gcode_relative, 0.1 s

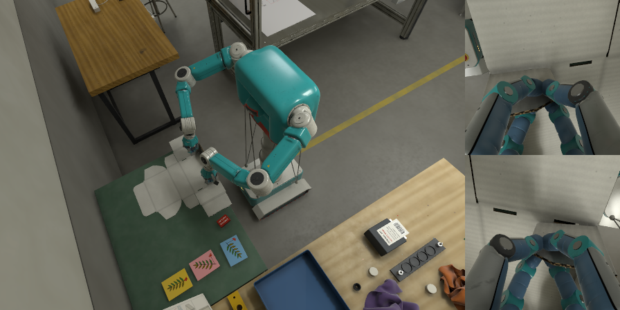R 487 -94 60, 17 3 -99, -77 62 -11, 1, tips 0 -7 122, 8 0 123, 0 7 123, -7 0 123. L 486 123 59, 19 -1 -98, 74 66 14, 1, tips 0 7 123, 7 0 123, 0 -8 123, -7 0 123. Base. Camera 593 815 1396, -18 -48 -86, -87 49 -9

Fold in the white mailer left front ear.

T1 G91 G1 X-8.2 Y6.0 Z0.8 A1.4 B2.7 C6.4 S0.0
T2 G91 G1 X-6.6 Y-5.2 Z-0.8 A-0.9 B2.7 C-6.7 S0.0
